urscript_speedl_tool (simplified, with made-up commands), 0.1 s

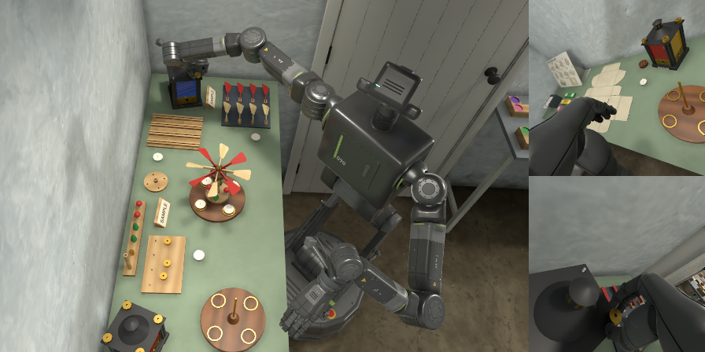R -137 1344 1436, 9 99 8, 70 -12 70, 20, tips 14 29 124, 24 64 125, 6 66 126, -9 41 57, -22 41 51. L 220 1235 433, 0 100 0, 74 0 67, 96, tips 15 12 123, 21 -106 124, 4 -106 125, -13 -107 122, -28 -104 102. Base. Camera 1521, 8 81 57, 99 -10 0

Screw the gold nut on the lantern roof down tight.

right: speedl(in_tool([-0.003, 0.006, 0.000, 0.04, 0.23, -1.79]), a=5)
right: rq_move(188)
right: set_thumb([0.002, -0.011, 0.004])
right: set_index([0.000, 0.012, 0.002])
right: set_middle([0.001, 0.012, 0.000])
right: set_ring([0.000, 0.000, 0.000])
right: set_little([0.000, 0.000, 0.000])
left: speedl(in_tool([-0.006, 0.007, -0.002, 0.00, 0.00, 0.00]), a=5)
left: rq_move(0)
left: set_thumb([0.000, 0.000, 0.000])
left: set_index([0.000, 0.000, 0.000])
left: set_middle([0.000, 0.000, 0.000])
left: set_ring([0.000, 0.000, 0.000])
left: set_little([0.000, 0.000, 0.000])
set_base([0.000, 0.000, 0.00])
